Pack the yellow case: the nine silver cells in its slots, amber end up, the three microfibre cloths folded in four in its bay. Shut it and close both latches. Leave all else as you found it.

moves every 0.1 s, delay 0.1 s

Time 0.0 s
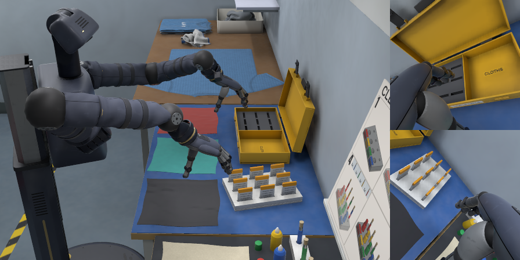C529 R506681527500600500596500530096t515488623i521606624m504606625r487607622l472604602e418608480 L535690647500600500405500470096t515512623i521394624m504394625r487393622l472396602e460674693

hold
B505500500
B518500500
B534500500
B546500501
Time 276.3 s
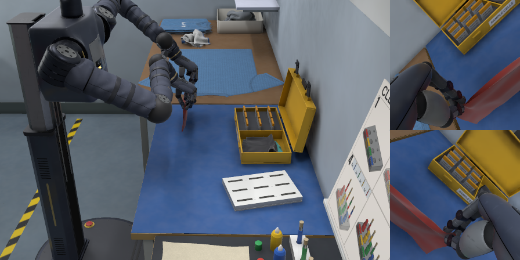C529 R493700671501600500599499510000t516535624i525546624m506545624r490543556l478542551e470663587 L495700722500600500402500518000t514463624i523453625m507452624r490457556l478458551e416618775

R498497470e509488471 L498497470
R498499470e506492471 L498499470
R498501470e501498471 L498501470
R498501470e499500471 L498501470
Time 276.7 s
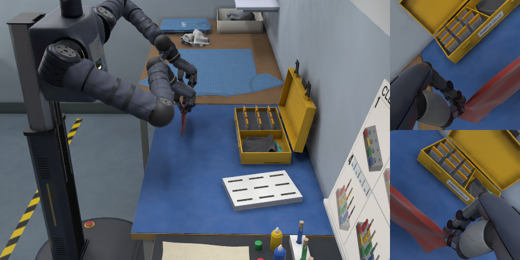C529 R492700656501600500600499510000t516535624i525546624m506545624r490543556l478542551e472660575 L494700708500600500402500518000t514463624i523453625m507452624r490457556l478458551e423623774

R498500470 L498500470
R498500470 L498500470
R498500470 L498500470
R498500470 L498500470
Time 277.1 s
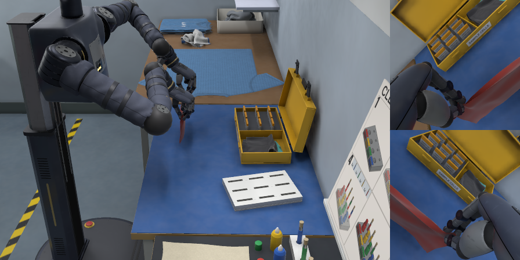C529 R490700645501600500599499510000t516535624i525546624m506545624r490543556l478542551e470660562 L493700697500600500402500518000t514463624i523453625m507452624r490457556l478458551e433630771

R499500470e494495469 L498500470
R499501469e493494469 L498500470
R498501469e491495469 L498500470
R498500470e489495470 L498500469
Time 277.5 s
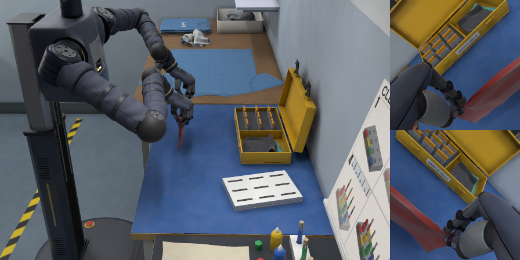C529 R489700632501600500599499510000t516535624i525546624m506545624r490543556l478542551e466658548 L491700684500600500402500518000t514463624i523453625m507452624r490457556l478458551e444639766

R498500470e488494470 L498500470
R498500470e485495470 L498501470e528517480
R498500470e481499470 L498501470e528516478
R498500470 L498500470
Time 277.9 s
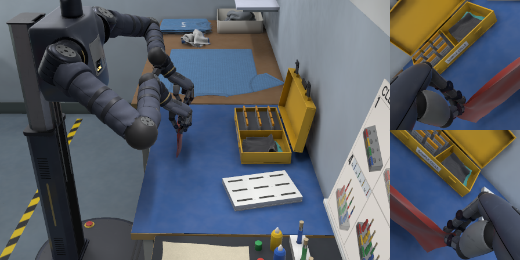C529 R488700619500600500600500510000t516535624i525546624m506545624r490543556l478542551e459657535 L490700671500600500402500518000t514463624i523453625m507452624r490457556l478458551e456647756

R498501473 L498500473
R499500477 L498500477
R499500482 L499500482
R499500487 L499500487
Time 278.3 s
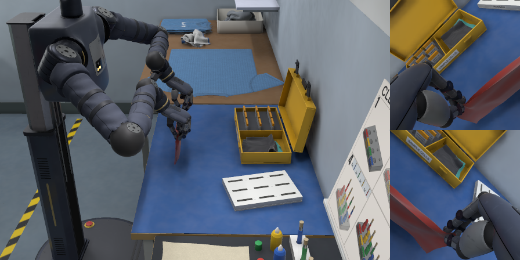C529 R487700609500600500599500510000t516535624i525546624m506545624r490543556l478542551e452654526 L489700660500600500402500518000t514463624i523453625m507452624r490457556l478458551e464653747

R499500493
L499500498
hold
hold
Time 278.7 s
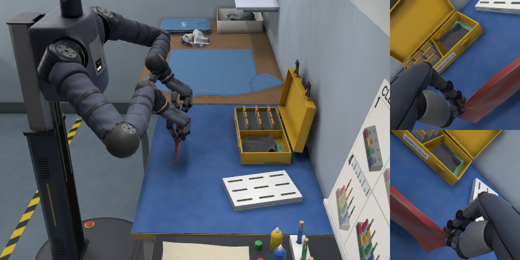C529 R486700607500600500599500510000t516535624i525546624m506545624r490543556l478542551e450654524 L489700659500600500402500518000t514463624i523453625m507452624r490457556l478458551e465654745

hold
hold
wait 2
R501503500 L501503501
R501506500 L501507501
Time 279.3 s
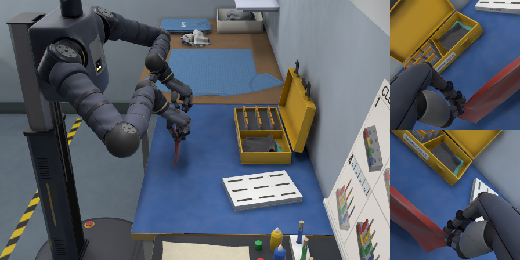C529 R487701607500600500600500510000t516535624i525546624m506545624r490543556l478542551e450654524 L489700659500600500402500518000t514463624i523453625m507452624r490457556l478458551e465654745

R501510500 L502510500500501500500
R503512500500501501500 L503512500
R507513500500501502500 L506513501501500501500
R511513500500500502500 L510514501501500502500
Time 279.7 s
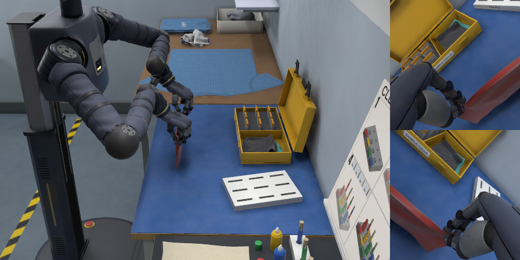C529 R488705607499600500600501509000t516535624i525546624m506545624r490543556l478542551e450656525 L490705659499600500402499519000t514463624i523453625m507452624r490457556l478458551e464656745

R513513500499500503500 L513513500500500503500e504498498
R514512500499500503500e506498504 L515512499500500503500
R515511500500500503500 L515510500500500503500
R515511500500500503500 L515510500500500504500
